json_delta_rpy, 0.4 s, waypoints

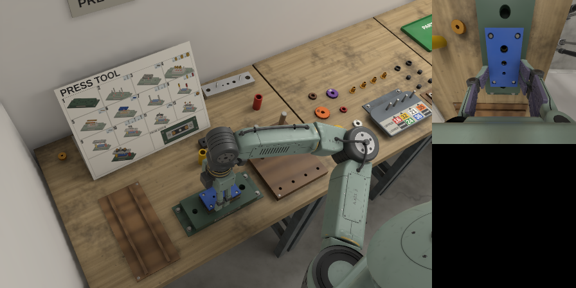R 607 11 931, 0 0 -100, -99 14 0, 58. Base. Camera 250 397 1931, 40 -41 -82, -65 -76 6

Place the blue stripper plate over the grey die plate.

{"arm": {"position": {"x": -0.2, "y": -1.3, "z": -6.2}, "rotation": {"roll": -0.1, "pitch": -0.1, "yaw": -0.1}, "grip": 0.40}, "base": {"forward": 0.1, "left": 0.1, "turn_left": 0.0}}
